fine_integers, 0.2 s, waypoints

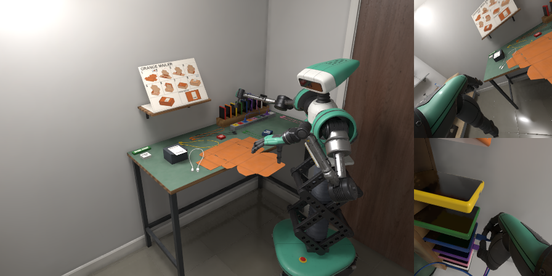R 392 -835 1030, -62 -63 -46, 68 -73 10, 1, tips 16 35 106, 19 56 108, 7 45 63, -10 43 56, -22 42 51. L 368 345 1123, 24 -14 -96, -84 46 -27, 96, tips 15 12 123, 21 -106 124, 4 -106 125, -13 -107 122, -28 -104 102. Base. Camera 552 1536 1763, 7 -91 -42, -100 -5 -4
39238,-83537,103025,22202,7951,-12849,52,1610,3501,10620,1862,5581,10759,653,4526,6267,-985,4329,5623,-2153,4183,5131,36801,34492,112349,-15212,25655,-3618,9600,1507,1200,12308,2111,-10566,12424,401,-10620,12530,-1255,-10690,12154,-2814,-10437,10222,0,0,0

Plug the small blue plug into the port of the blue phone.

39481,-83712,101986,22196,8033,-12917,0,2377,6157,8711,2491,3152,8951,653,4453,6254,-993,4345,5581,-2121,4104,5141,36985,34207,112389,-15214,25664,-3569,9600,1504,1199,12309,2112,-10566,12424,401,-10619,12530,-1257,-10691,12154,-2815,-10436,10223,2,-17,0
